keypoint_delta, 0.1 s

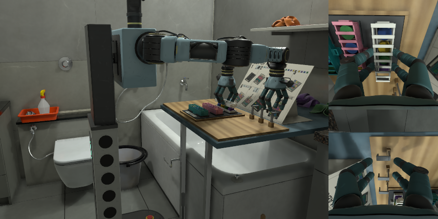R 475 282 1106, 0 100 0, -94 0 -34, 44, tips 19 -30 131, 19 30 131, -19 30 131, -19 -30 131. L 317 307 1320, 0 100 0, 94 0 34, 32, tips 18 24 130, 19 -25 130, -19 -24 131, -19 24 130. Base. Camera 380, 0 26 97, 100 0 0

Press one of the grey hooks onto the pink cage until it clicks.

R500500500504500502496500499t500500500i500500500m500500500r500500500 L499504501488500496516501506t500476490i500540478m500540478r500461479 B500500500
